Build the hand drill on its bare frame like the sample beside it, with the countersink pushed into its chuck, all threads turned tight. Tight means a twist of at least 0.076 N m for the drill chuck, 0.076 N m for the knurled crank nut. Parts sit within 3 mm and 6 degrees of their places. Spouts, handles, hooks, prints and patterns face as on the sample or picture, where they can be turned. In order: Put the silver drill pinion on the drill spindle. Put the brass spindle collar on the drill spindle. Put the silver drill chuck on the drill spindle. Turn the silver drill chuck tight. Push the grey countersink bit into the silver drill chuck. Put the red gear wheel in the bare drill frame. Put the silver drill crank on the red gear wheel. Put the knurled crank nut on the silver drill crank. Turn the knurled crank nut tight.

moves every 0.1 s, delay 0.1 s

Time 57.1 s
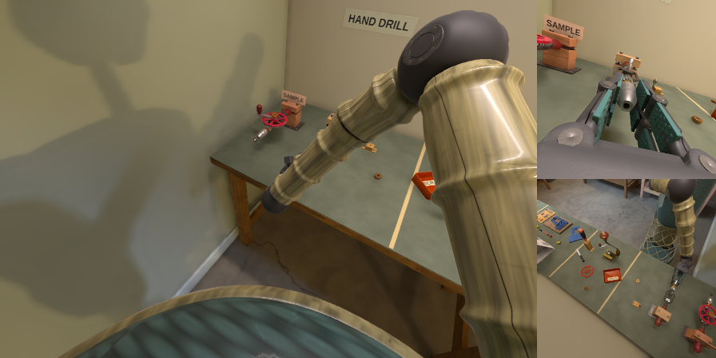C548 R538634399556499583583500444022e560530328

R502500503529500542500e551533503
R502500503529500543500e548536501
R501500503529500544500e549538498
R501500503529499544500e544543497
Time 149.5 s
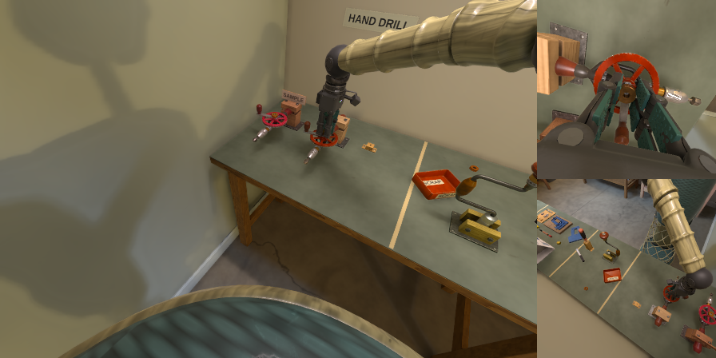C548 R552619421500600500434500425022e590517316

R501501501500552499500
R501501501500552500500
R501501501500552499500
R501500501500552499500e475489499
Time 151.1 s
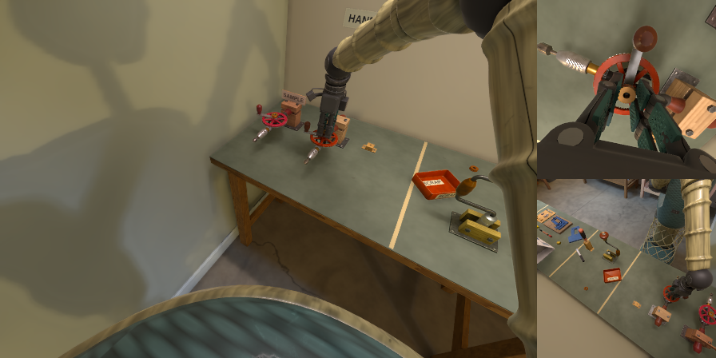C548 R552620420500600500552500585022e561505315

R501500501500546500500e498500500
R501500501501544499500e498499500
R501498501500531499500
R501496501500513500500
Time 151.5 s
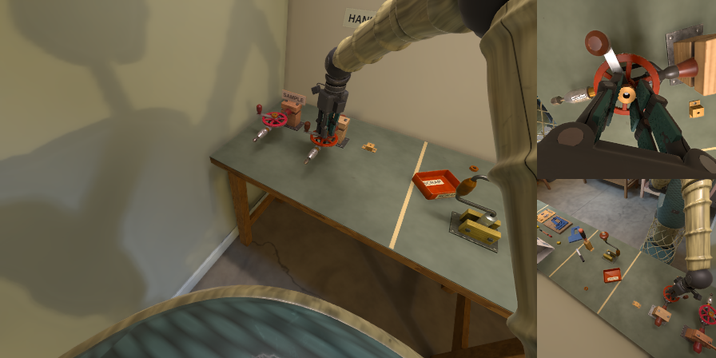C548 R552620420500600500594500534022e560505315

R501495501
hold
hold
R501497501501497499511
R501499501501491499500
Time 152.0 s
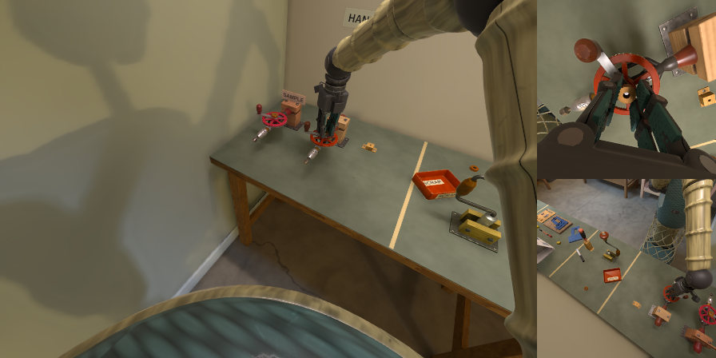C548 R552620420500600500597500523022e559505315

R501500500500474500500e517503500
R500502499500456500500
R501500500500449500500e530507500
R499499500500448500500
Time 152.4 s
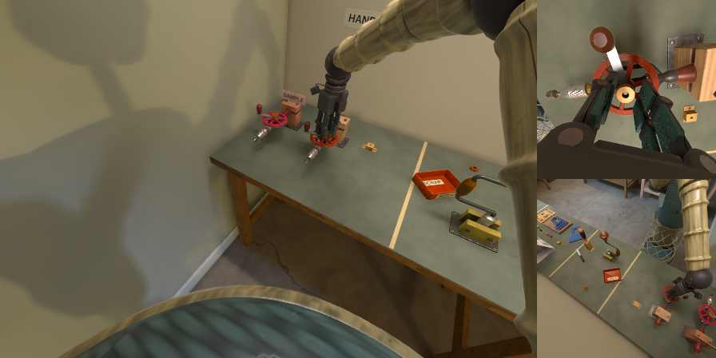C548 R552620420500600501581499558033e565505314

R499500500500447500500
R500501500500447500500e528511501
R500501500499447500500
R500500500499447500500e526513501
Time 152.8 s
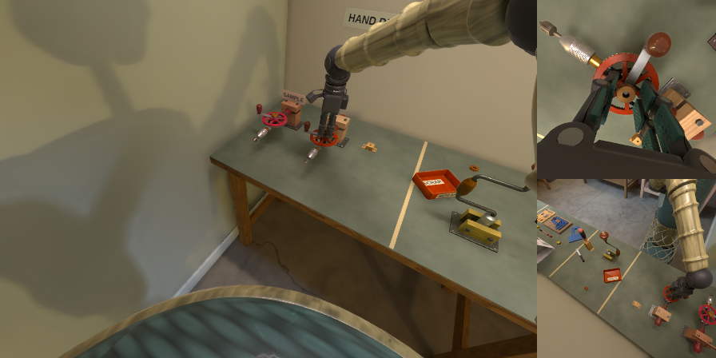C548 R552620420500600501514499599033e578509315

R499500500500448500500
R500500500500448500500e523514500
R500500499500447500500
R500500500500447500500e521516501
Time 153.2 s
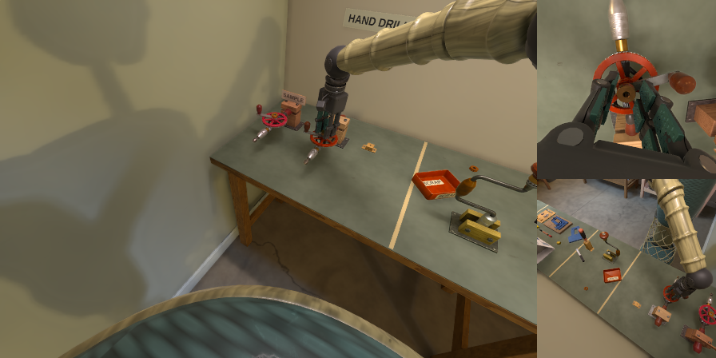C548 R552620421500600501438500579033e588516315

R499500500500447500500
R499500500500447500500
R500500500499448500500e516516501
R500500500499448500500
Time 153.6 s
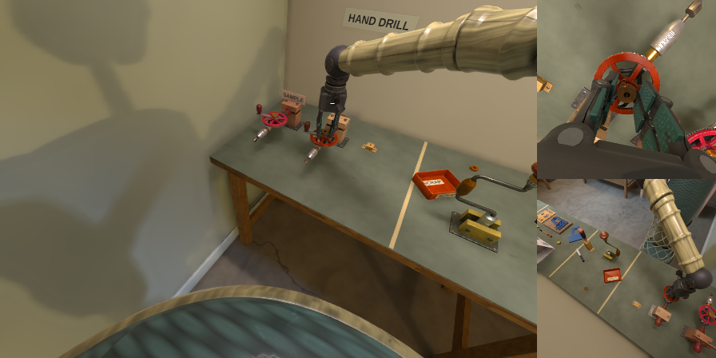C548 R552620421500600501400500509033e596522316

R500501500500447500500e514516501
R499500500500447500500
R499499500500447500500e512516501
R500500500500447500500
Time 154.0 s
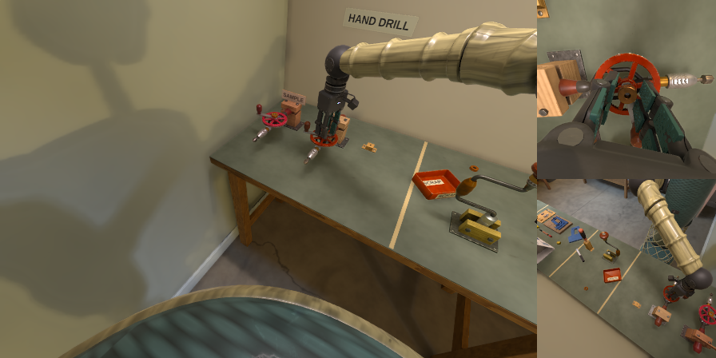C548 R552620421500600500424500435033e602529316

R500501500500447500500e511515500
R500500499500448500500
R499500500500448500500e508512500
R499500500500447500500
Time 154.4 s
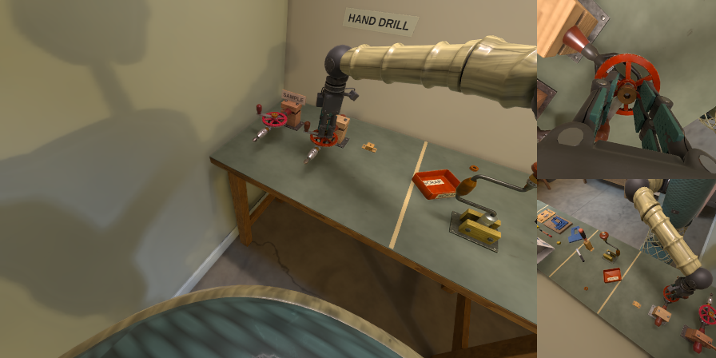C548 R552620421500600500495500400033e607535316

R500500500500448500500e507513501
R500499500500449500500
R500500499500450500500e506512501
R499500500500451500500
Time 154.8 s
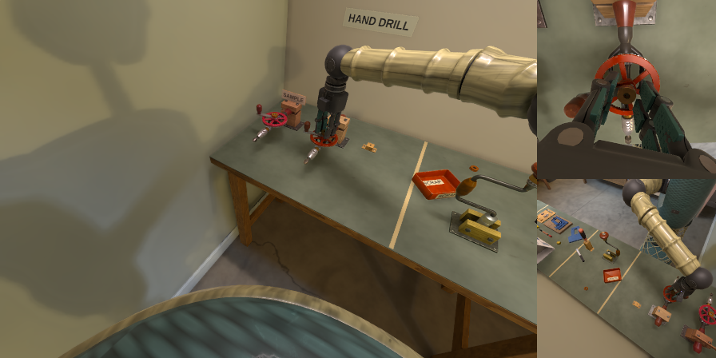C548 R552620421500600500568500427033e609540317

R500500500500464500500e504509501
R500500500500482500484
hold
R499500500500502500500
